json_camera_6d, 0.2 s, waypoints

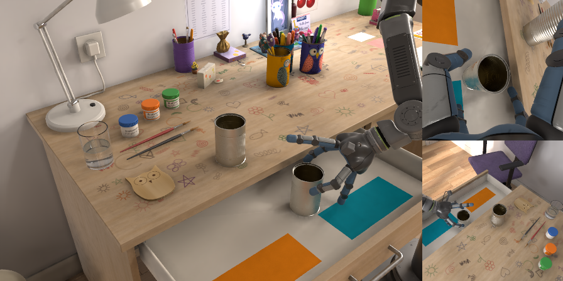R 239 80 993, -78 49 39, 7 -56 82, 101, tips 0 -59 147, 115 0 129, 0 59 147, -115 0 129. Camera 625, -3 -83 -56
{"arm": {"position": [0.239, 0.080, 0.993], "rotation": [-0.622, -0.670, -0.405, 0.067, -0.561, 0.825], "gripper": 0.101, "thumb": [0.000, -0.059, 0.147], "index": [0.115, 0.000, 0.129], "middle": [0.000, 0.059, 0.147], "ring": [-0.115, 0.000, 0.129]}}

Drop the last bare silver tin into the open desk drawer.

{"arm": {"position": [0.245, 0.054, 0.975], "rotation": [-0.622, -0.670, -0.406, 0.066, -0.561, 0.825], "gripper": 0.102, "thumb": [0.000, -0.059, 0.147], "index": [0.115, 0.000, 0.129], "middle": [0.000, 0.059, 0.147], "ring": [-0.115, 0.000, 0.129]}}
